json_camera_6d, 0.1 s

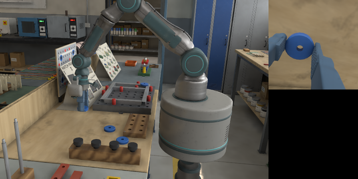R -275 101 1331, -5 98 19, -14 18 -97, 55. Base. Camera 598, 2 -95 -31
{"arm": {"position": [-0.275, 0.101, 1.331], "rotation": [0.990, 0.071, -0.125, -0.136, 0.183, -0.974], "gripper": 0.055}, "base": [0.000, 0.000, 0.000]}

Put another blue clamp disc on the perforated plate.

{"arm": {"position": [-0.260, 0.061, 1.376], "rotation": [0.990, 0.067, -0.126, -0.136, 0.184, -0.973], "gripper": 0.047}, "base": [0.000, 0.000, 0.000]}
